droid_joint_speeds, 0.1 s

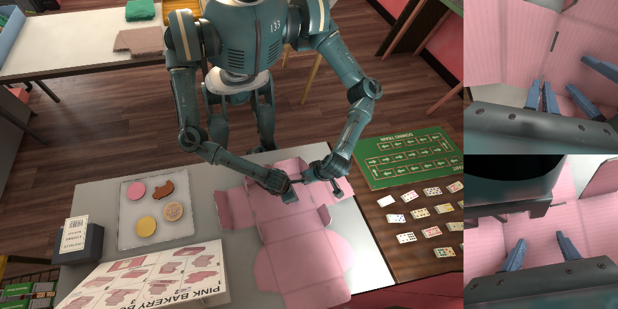R joints 53 9 -68 66 72 -66 -46, 505 61 18, 0 49 -87, 100 2 1, 59. L joints 65 25 -78 74 78 -93 49, 481 132 45, -22 -1 -98, 2 -100 1, 8. Torso joints 368. Base. Camera 729 -233 831, -48 12 -87, 26 97 -1

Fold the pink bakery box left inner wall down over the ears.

[0.00, 0.00, 0.00, -0.01, 0.00, 0.00, -0.01, 0.45, -0.01, 0.01, -0.01, 0.02, -0.02, 0.03, -0.01, 0.67, 0.001, 0.000, 0.000, 0.00]
